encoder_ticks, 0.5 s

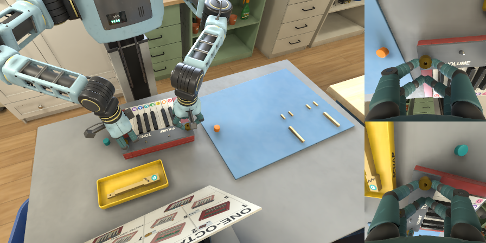R joints 96 42 -108 94 -82 71 45, 500 -168 68, -1 11 -99, -100 -8 0, 18, tips 19 -17 130, 19 17 130, -19 6 127, -19 -6 127. L joints 80 7 -85 58 -95 95 -55, 525 34 70, -15 4 -99, -27 -96 0, 18, tips 19 17 131, 19 -17 130, -19 -6 127, -19 5 126. Torso joints 701. Base. Camera 922 -153 630, -57 24 -79, 45 89 -5
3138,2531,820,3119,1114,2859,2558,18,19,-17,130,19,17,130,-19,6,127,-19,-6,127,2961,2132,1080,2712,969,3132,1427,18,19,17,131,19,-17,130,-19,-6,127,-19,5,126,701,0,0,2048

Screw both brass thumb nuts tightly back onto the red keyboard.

3179,2529,772,3144,1044,2823,3458,3,19,-3,125,19,-6,120,-19,-5,121,-19,5,121,3001,2141,1007,2774,907,3100,617,3,18,2,125,18,7,119,-19,5,121,-19,-6,120,699,0,0,2048
